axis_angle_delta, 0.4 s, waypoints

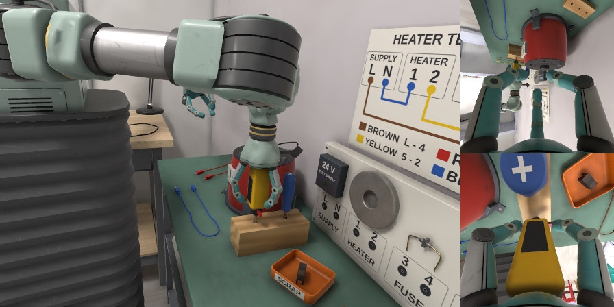R 462 -247 143, -2 -2 -100, -68 -74 3, 56, tips 0 -36 147, 31 17 147, -31 17 147. L 477 153 267, 25 -72 -64, 71 59 -39, 35, tips 0 26 146, 22 -13 147, -22 -13 146. Base. Camera 149 -770 481, 39 85 -35, 92 -40 5

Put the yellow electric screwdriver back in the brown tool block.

right position: 0.0 0.0 7.1; rotation: 0.11 -0.43 0.89 0.1; gripper: 5.6; thumb: 0.0 0.0 0.0; index: 0.1 0.0 0.0; middle: -0.1 0.1 0.0
left position: 0.0 0.0 0.0; rotation: -0.99 -0.12 -0.11 0.1; gripper: 3.6; thumb: 0.0 0.0 0.0; index: 0.0 0.0 0.0; middle: 0.0 0.0 0.0
base: 0.0 0.0 0.0
